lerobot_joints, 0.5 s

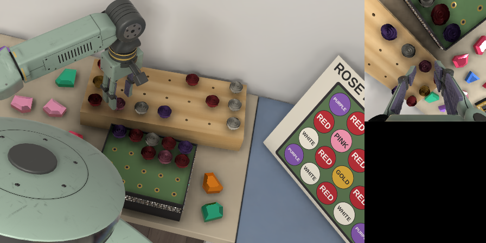R joints -80 105 77 104 72 98 82, 649 205 110, -1 0 -100, -95 32 0, 42. Torso joints 534. Base. Camera -137 -300 1261, 56 23 -79, 54 -83 13
{"j1.pos": -80.3, "j2.pos": 105.0, "j3.pos": 77.4, "j4.pos": 104.0, "j5.pos": 71.8, "j6.pos": 98.4, "j7.pos": 81.9, "grip.pos": 35, "t1.pos": 534.5, "forward.pos": 0.0, "left.pos": 0.0, "turn_left.pos": 0.0}

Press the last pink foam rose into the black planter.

{"j1.pos": -80.5, "j2.pos": 104.1, "j3.pos": 78.6, "j4.pos": 105.1, "j5.pos": 73.2, "j6.pos": 97.1, "j7.pos": 81.3, "grip.pos": 35, "t1.pos": 534.7, "forward.pos": -0.1, "left.pos": 0.1, "turn_left.pos": 0.0}
